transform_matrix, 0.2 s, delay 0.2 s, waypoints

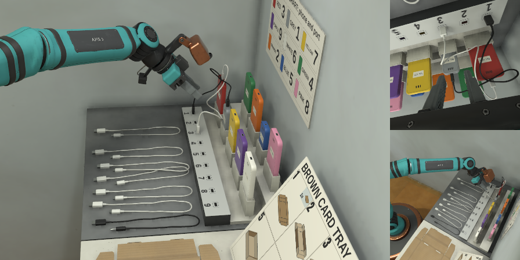R 887 65 174, 58 -40 -71, 57 82 0, 34. Base. Camera -72 -940 976, 57 60 -56, 74 -67 3
matrix: -0.581 0.568 0.582 0.887 0.403 0.823 -0.401 0.065 -0.707 0.002 -0.707 0.174; gripper: 0.034
base: 0.000 0.000 0.000

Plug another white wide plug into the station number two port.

matrix: -0.741 0.568 0.357 0.858 0.514 0.823 -0.243 0.100 -0.432 0.003 -0.902 0.181
